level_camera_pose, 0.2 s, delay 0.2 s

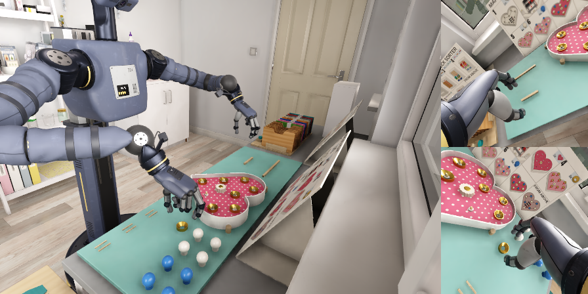R -78 416 539, 0 100 -1, 98 0 -18, 54, tips 15 12 124, 24 81 125, 7 82 126, -10 41 65, -21 39 59. L 122 346 994, 0 100 0, -84 0 54, 56, tips 15 -11 124, 24 -82 126, 6 -82 125, -10 -40 66, -22 -39 59. Base. Camera 489, 2 39 92, 100 -6 0
R480604385500600499598500482054t500500500i500500500m500500500r500500500l500500500 L531586499500600500416500554056t500500500i500500500m500500500r500500500l500500500 B500500500

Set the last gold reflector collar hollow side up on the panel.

R480605384500600500599500486055t500499500l500500499 L531587499500600500416500554056i501500500m500501500l501500500
